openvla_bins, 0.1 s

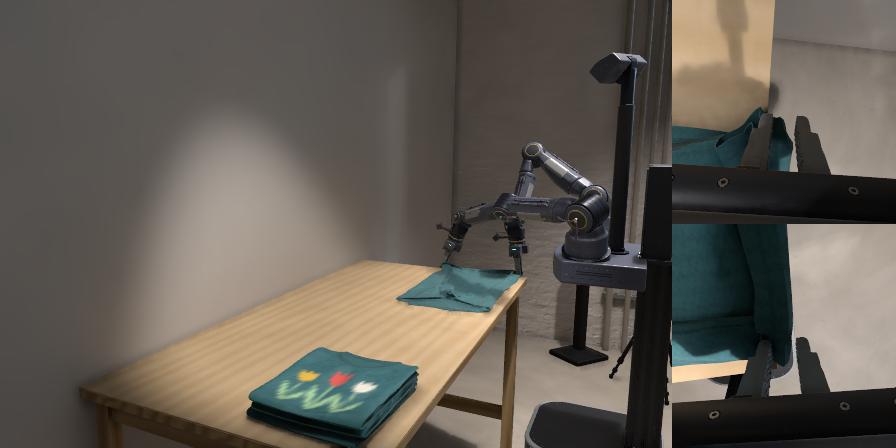R 783 198 2438, 13 98 17, 48 -21 85, 22. L 493 171 2595, -32 86 39, 48 -21 85, 20. Base. Camera 604, 0 -99 -16

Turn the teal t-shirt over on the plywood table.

129 128 131 135 128 124 50 130 129 131 135 128 126 46 128 128 128
